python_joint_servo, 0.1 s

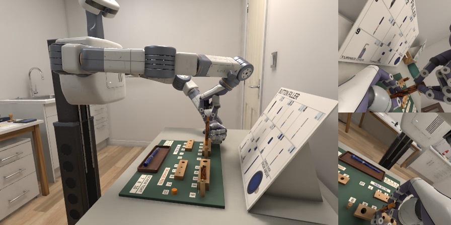R joints 85 6 -90 47 119 -111 -124, 548 -45 952, -5 0 -100, -98 17 5, 3, tips 14 37 124, 25 57 126, 6 53 124, -10 40 64, -21 39 58. L joints 75 20 -127 61 40 55 139, 550 -41 884, -55 -83 5, -82 55 18, 9, tips 15 -33 125, 23 -56 125, 6 -59 126, -10 -43 56, -22 -42 51. Torso joints 689. Base. Camera 570 -825 1121, -22 96 -18, 97 22 -3
right.servo_j([1.489, 0.109, -1.567, 0.821, 2.073, -1.942, -2.159])
right.gripper.move(0.003)
right.move_thumb(0.014, 0.037, 0.124)
right.move_index(0.025, 0.057, 0.126)
right.move_middle(0.006, 0.053, 0.124)
right.move_ring(-0.010, 0.040, 0.064)
right.move_little(-0.021, 0.039, 0.058)
left.servo_j([1.314, 0.346, -2.210, 1.065, 0.702, 0.965, 2.419])
left.gripper.move(0.009)
left.move_thumb(0.015, -0.033, 0.125)
left.move_index(0.023, -0.056, 0.125)
left.move_middle(0.006, -0.059, 0.126)
left.move_ring(-0.010, -0.043, 0.056)
left.move_little(-0.022, -0.042, 0.051)
torso.move(0.689)
base.move(0.000, 0.000, 0.000)

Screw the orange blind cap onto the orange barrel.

right.servo_j([1.464, 0.204, -1.515, 0.924, 2.115, -1.808, -1.893])
right.gripper.move(0.000)
right.move_thumb(0.016, 0.044, 0.122)
right.move_index(0.023, 0.050, 0.124)
right.move_ring(-0.010, 0.040, 0.061)
right.move_little(-0.020, 0.040, 0.056)
left.servo_j([1.314, 0.344, -2.210, 1.066, 0.702, 0.962, 2.419])
left.gripper.move(0.000)
left.move_thumb(0.019, -0.055, 0.117)
left.move_index(0.021, -0.041, 0.119)
left.move_middle(0.006, -0.050, 0.122)
left.move_ring(-0.010, -0.043, 0.055)
left.move_little(-0.021, -0.042, 0.050)
